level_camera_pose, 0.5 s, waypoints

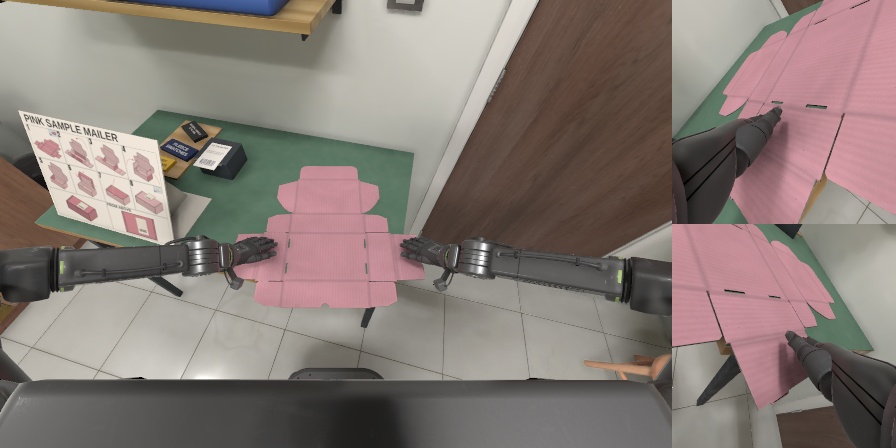R 235 655 292, 6 100 -8, -49 10 87, 25, tips 47 87 63, 22 120 81, 4 129 86, -15 121 82, -34 104 70. L -222 655 295, -5 99 -9, -50 -10 -86, 25, tips 47 -87 62, 23 -122 80, 3 -128 86, -15 -121 82, -34 -103 72. Base. Head 0 56. Camera 1438, 0 83 56, 100 0 0
R559664323506600492451510587025t500500500i500500500m500500500r500500500l500500500 L444664324495599491450490414025t500500500i500500500m500500500r500500500l500500500 B500500500 E500500

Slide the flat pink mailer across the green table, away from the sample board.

R559664323505599491452511587025m501498502l500501500 L445664323494599491449489414024t500499500i500499499m502503503 E496499
